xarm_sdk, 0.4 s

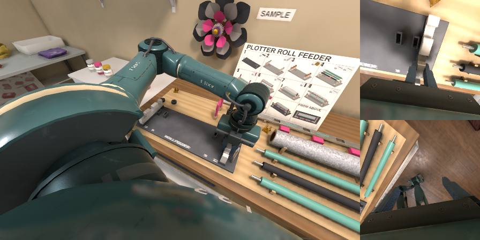R 329 -328 1042, 0 0 -100, -34 -94 0, 110. L 372 146 907, 0 1 -100, 34 -94 -1, 18. Base. Head 50 45. Camera 81 62 1296, 45 54 -71, 77 -64 0
right.set_servo_cartesian([329.1, -327.8, 1042.4, -180.0, 0.3, -19.7])
right.set_gripper_position(850)
left.set_servo_cartesian([372.1, 146.1, 907.4, -179.6, -0.4, 19.7])
left.set_gripper_position(135)
base.move(0.0, 0.0, 0.0)
head.move(50.0, 45.1)

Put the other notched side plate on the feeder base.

right.set_servo_cartesian([329.4, -327.9, 1042.4, -180.0, 0.3, -19.7])
left.set_servo_cartesian([372.1, 146.0, 905.4, -179.7, -0.5, 19.7])
left.set_gripper_position(251)
head.move(49.9, 45.0)
